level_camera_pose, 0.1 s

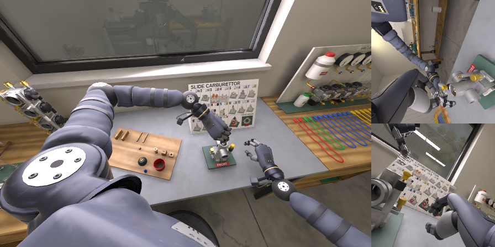R 318 557 331, -16 70 70, 5 -70 71, 23, tips 15 28 124, 24 66 125, 6 66 126, -10 40 66, -21 39 60. L 174 438 322, 75 64 16, -22 0 98, 6, tips 16 -32 125, 16 -63 126, 6 -44 67, -10 -41 60, -21 -40 54. Base. Head 32 48. Camera 630, 0 74 67, 100 0 0
R579639333484570570505430571023t500500500i500500500m500500500r500500500l500500500 L543610330575564516478500598006t500500500i500500500m500500500r500500500l500500500 B500500500 E500500

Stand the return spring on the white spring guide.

Rt499500500i500501500m499500500 L544613330575564516478501598000t500494498i501506498
